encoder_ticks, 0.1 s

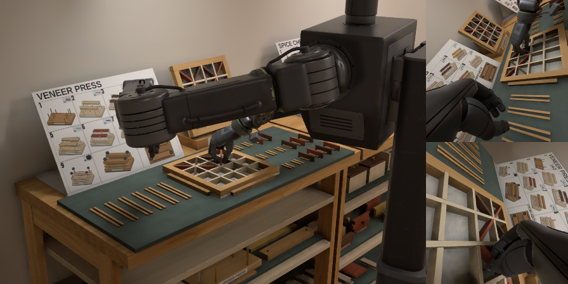R joints 31 50 -60 112 18 -56 31, 495 -190 41, 18 -21 -96, 87 50 5, 2, tips 11 31 105, 17 46 104, 4 46 104, -8 33 56, -18 33 51. L joints 77 48 -89 103 84 -47 -7, 519 108 164, 0 0 -100, -49 87 0, 13, tips 13 -27 105, 20 -52 106, 5 -52 105, -8 -34 56, -18 -33 50. Torso joints 831. Base. Camera -320 1216 705, 48 -80 -35, -86 -51 0
2398,2621,1368,3323,2250,1415,2396,2,11,31,105,17,46,104,4,46,104,-8,33,56,-18,33,51,2920,2596,1039,3218,2998,1516,1966,13,13,-27,105,20,-52,106,5,-52,105,-8,-34,56,-18,-33,50,831,0,0,2048

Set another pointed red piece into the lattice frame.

2396,2623,1370,3308,2274,1441,2392,0,11,39,103,17,43,103,3,43,102,-9,33,56,-18,33,51,2920,2596,1039,3218,2998,1516,1966,13,13,-27,105,20,-52,106,5,-52,105,-8,-34,55,-18,-33,50,831,0,0,2048
